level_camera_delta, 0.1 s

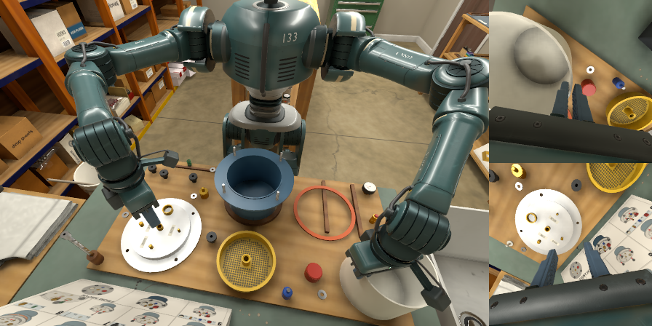R -214 440 256, 1 100 0, 64 -1 -77, 44. L 250 521 158, 0 100 0, -98 0 -18, 9. Base. Camera 676, -1 74 68, 100 1 0

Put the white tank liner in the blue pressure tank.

L500500500500500500491 B500500500
